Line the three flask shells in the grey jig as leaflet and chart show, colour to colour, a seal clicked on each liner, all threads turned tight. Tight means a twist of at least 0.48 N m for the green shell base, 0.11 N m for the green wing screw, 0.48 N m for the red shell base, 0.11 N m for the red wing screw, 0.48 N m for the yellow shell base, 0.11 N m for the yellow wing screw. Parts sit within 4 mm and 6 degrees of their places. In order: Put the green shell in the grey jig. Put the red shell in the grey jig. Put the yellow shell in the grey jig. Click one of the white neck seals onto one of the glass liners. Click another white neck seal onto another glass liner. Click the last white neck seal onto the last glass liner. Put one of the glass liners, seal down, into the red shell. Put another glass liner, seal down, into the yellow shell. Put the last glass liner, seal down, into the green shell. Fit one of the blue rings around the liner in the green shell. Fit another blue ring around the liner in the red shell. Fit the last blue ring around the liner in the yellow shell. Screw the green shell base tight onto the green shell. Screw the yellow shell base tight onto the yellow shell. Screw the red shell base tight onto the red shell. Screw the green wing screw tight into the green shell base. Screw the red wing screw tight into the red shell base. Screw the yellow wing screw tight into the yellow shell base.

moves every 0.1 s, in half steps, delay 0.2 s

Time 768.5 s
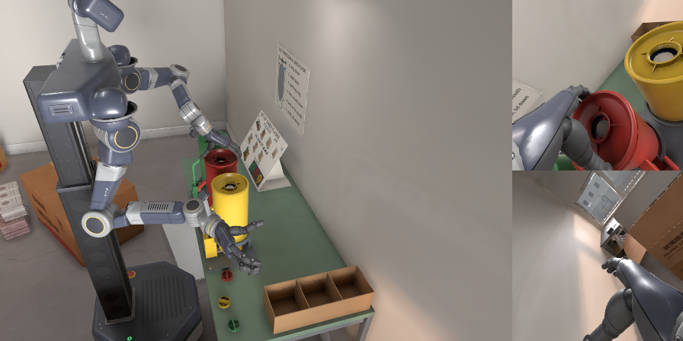C535 R507677419600501494494506400096t516474615i521620615m504620616r488621613l472616594e383690454 L466701557499600500401499511096t516532611i520375611m504376613r487379613l471385594e413640632

L498502501497552499500e507420503
L497502499498538501500t499498501i501506504m500501501r501500500
L496502500500534500500
L496502500500534500500
L497502502500534500500e532428467
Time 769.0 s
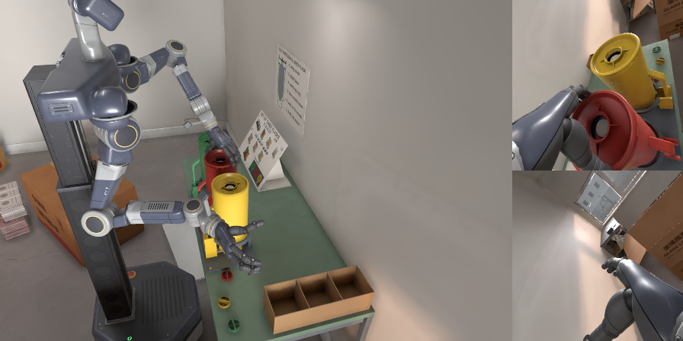C535 R507677419600501494494506400096t516474615i521620615m504620616r488621613l472616594e383689454 L466701558500600500422499563096t515531612i521375611m504376614r488379612l471385594e411616636

L499502503500534500500e514472485
L501502502500532500500
L498502501500532500500m500501500r500501501e474576527
L494502501500534500500t499496502i500507504m500502500r499500500
L496502500500534500500e477578516
